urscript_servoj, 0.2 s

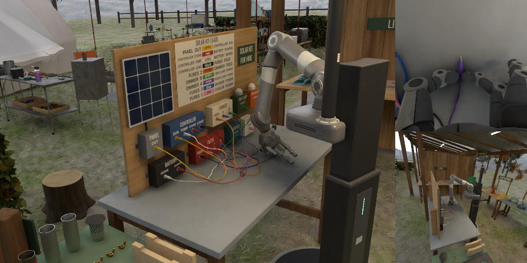R joints 13 62 20 126 94 -52 96, 422 -65 7, 2 -44 -90, -96 -26 11, 6, tips 0 -17 158, 30 108 169, 0 12 160, -30 116 165. Torso joints 898. Base. Camera -923 1364 851, 78 -53 -33, -57 -82 -4
servoj([0.2246, 1.0825, 0.3568, 2.1906, 1.6458, -0.9026, 1.6689])
rq_move(245)
set_thumb([0.000, -0.017, 0.158])
set_index([0.030, 0.108, 0.169])
set_middle([0.000, 0.012, 0.160])
set_ring([-0.030, 0.116, 0.165])
set_torso([0.898])
set_base([0.000, 0.000, 0.0000])

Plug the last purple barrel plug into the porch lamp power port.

servoj([0.2266, 1.0775, 0.3551, 2.1933, 1.6392, -0.9005, 1.6718])
rq_move(255)
set_thumb([0.000, -0.008, 0.153])
set_index([0.030, 0.105, 0.171])
set_middle([0.000, -0.003, 0.152])
set_ring([-0.030, 0.112, 0.168])
set_base([0.000, 0.000, 0.0005])
